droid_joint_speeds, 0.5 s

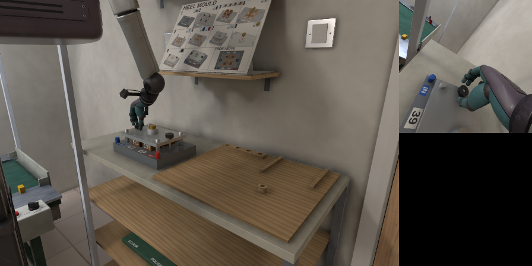R joints -48 86 -14 79 -58 -48 27, 407 424 104, 1 18 -98, 2 98 18, 39, tips 15 20 124, 24 74 126, 7 74 125, -10 40 66, -21 39 59. Torso joints 977. Base. Camera -9 -557 380, 58 76 -29, 80 -60 -1

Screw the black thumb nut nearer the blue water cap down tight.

[0.01, 0.01, -0.02, -0.04, -0.08, -0.04, 0.02, 0.59, 0.000, 0.000, 0.000, 0.000, 0.000, 0.000, 0.000, 0.000, 0.000, 0.000, 0.000, 0.000, 0.000, 0.000, 0.000, 0.000, 0.000, 0.000, 0.000]
